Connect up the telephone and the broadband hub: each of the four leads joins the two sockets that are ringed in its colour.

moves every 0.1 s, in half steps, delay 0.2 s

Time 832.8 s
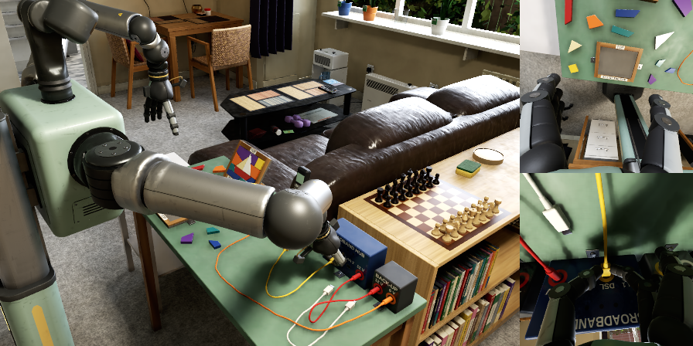C530 R550705489534588533438495578009t500486643i523577645m500512646r477577645e511608398 L422643581500600499562500421126t500576645i523426647m500426647r477426647e350556595

Rr500501500
Rt500500499m500500499
Rt500500499m500500499
Rt500498499m500502499
hold
Rm500502499
Rt500499500i500503498r500503499
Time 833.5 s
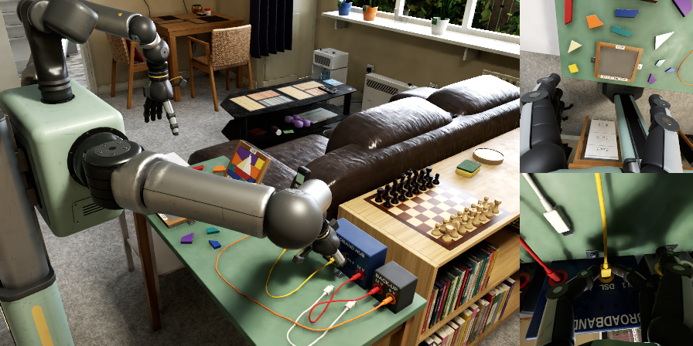C530 R549705489534588533438495578016t500482643i523578645m500516646r477578645e511608398 L422643581500600499562500421126t500576645i523426647m500426647r477426647e350556595

Rt500499501i500513493m500503500r500513493
Ri500516491r500514492
Rt500499502i500516490m500502501r500517489
Rt500499501i500513491r500512491
Rt500499501i500509493r500510492
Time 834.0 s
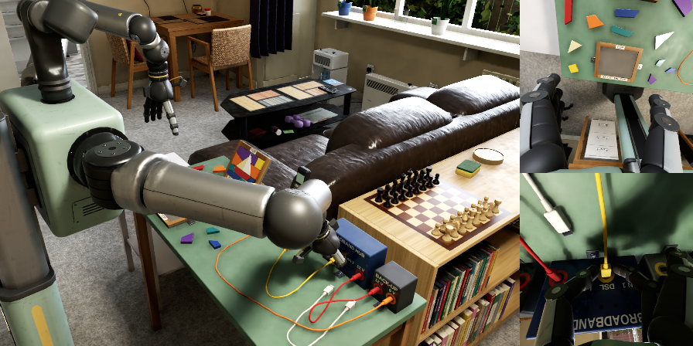C530 R549705489534588533438495578019t500481644i523588640m500518646r477588640e511608398 L422643581500600499562500421126t500576645i523426647m500426647r477426647e350556595

R496496499i500506495
R488484492
R475472487t500498500i500503497m500502500
R461470499498492499500t500496500m500503500r500501499
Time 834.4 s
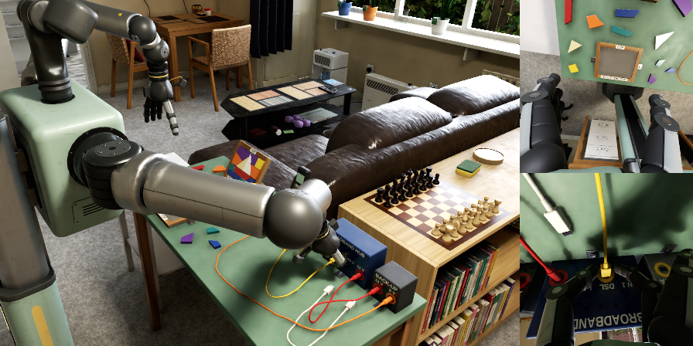C530 R549705489534588533438495578022t500480645i523600632m500519647r477601630e511608398 L422643581500600499562500421126t500576645i523426647m500426647r477426647e350556595

R451478517498484499500m500503500e502486507
R447490541498476499500
R442498556498470499500
R441502562499468498500
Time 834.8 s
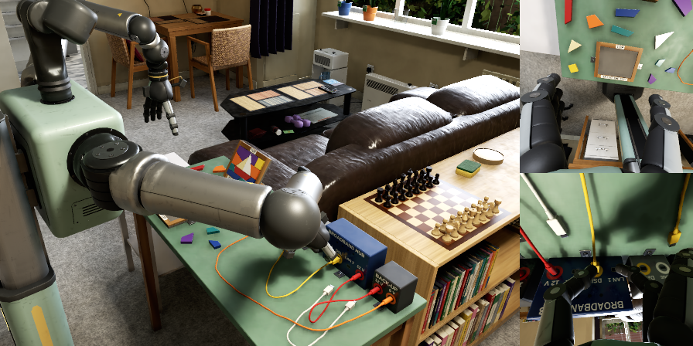C530 R541700490532588535432496573027t500477645i523599632m500522647r477602629e510606396 L421643581500600499562500421126t500576645i523426647m500426647r477426647e350556595

R440502564501468498500
R441500562501468498500
R442502558498470499500e518496555
R456500546498476499500e513494548 Le504498501
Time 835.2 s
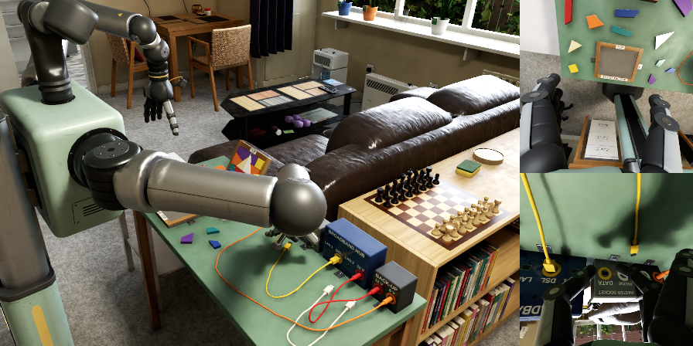C530 R528700504524588541416497554029t500476645i523600632m500522647r477602629e513606404 L422643581500600499562500421126t500576645i523426647m500426647r477426647e350556595

R470500533501484498500e510500532
R483502514500492500500e502506515
R494496505502496501500e501498504
hold
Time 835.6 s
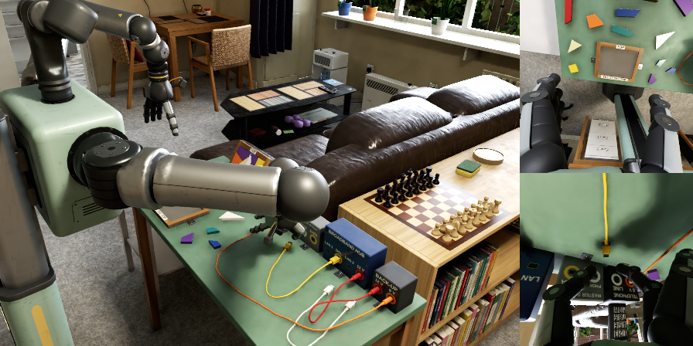C530 R519701513518588543409499541029t500476645i523600632m500522647r477603629e516606413 L422643582500600499562500421126t500576645i523426647m500426647r477426647e350556595

hold
R498498499
hold
hold
hold
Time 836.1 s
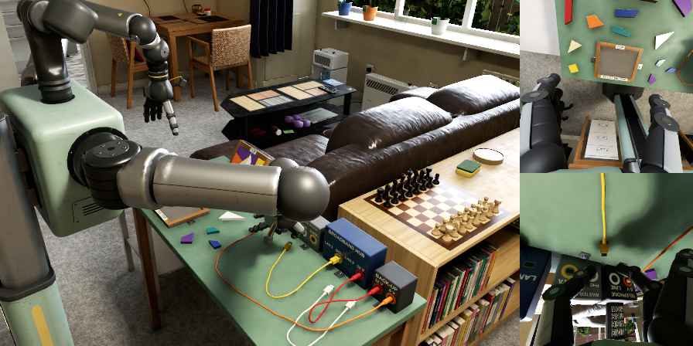C530 R519701514517588544408498540029t500476645i523600632m500522647r477603629e516606414 L422643581500600499562500421126t500576645i523426647m500426647r477426647e350556595

R499518498
R499538498
R499546498498500499500
R498542499
R498534499
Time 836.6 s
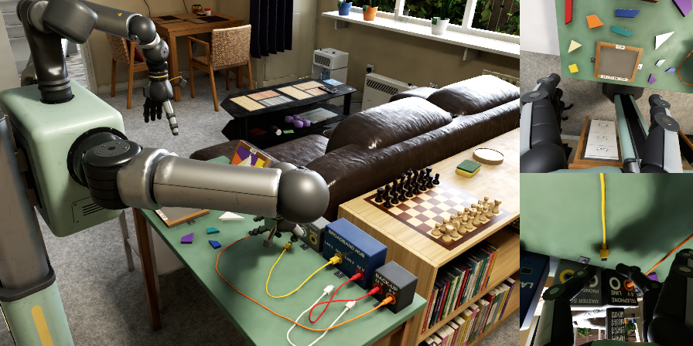C530 R519705513517588544408498540029t500476645i523600632m500522647r477603629e516608414 L421643581500600499562500421126t500576645i523426647m500426647r477426647e350556595

R499524498
R499512498
hold
hold
